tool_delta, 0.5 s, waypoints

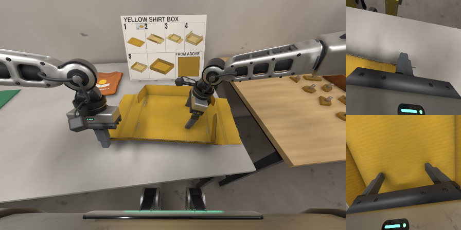R 65 384 309, -26 97 2, 8 0 100, 110. L -211 340 158, -3 94 -34, -100 -4 -2, 0. Base. Head 0 52. Camera 400, 0 78 62, 100 0 0

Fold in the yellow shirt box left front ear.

R498500507500500500501 L465502515500498500500 B500500500 E500500
